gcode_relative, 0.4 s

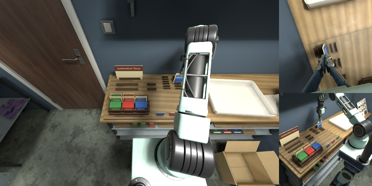R 637 -216 946, 0 0 -100, -100 0 0, 0. Base. Head 0 55. Camera -7 135 1580, 57 0 -82, 0 -100 0

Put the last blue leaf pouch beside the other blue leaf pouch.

G91 G1 X-19.4 Y34.5 Z27.8 A0.0 B0.0 C0.0 S0.0
